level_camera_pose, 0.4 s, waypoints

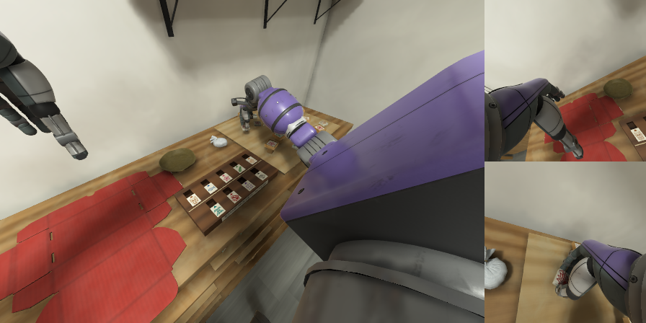R 14 386 649, 0 100 0, -22 0 97, 29, tips 15 24 124, 23 68 125, 7 68 125, -10 40 60. L -257 131 195, 0 100 0, 79 0 -61, 96, tips 15 12 123, 21 -106 124, 4 -106 125, -13 -107 122. Base. Head -52 43. Camera 1240, 0 68 73, 100 0 0
R504596412500600500478500597029t500500500i500500500m500500500r500500500 L436533299500600500579500439096t500500500i500500500m500500500r500500500 B500500500 E500500

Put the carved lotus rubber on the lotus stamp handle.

R531592411500600499471501596014t502519495i499490497m500491497r500501496
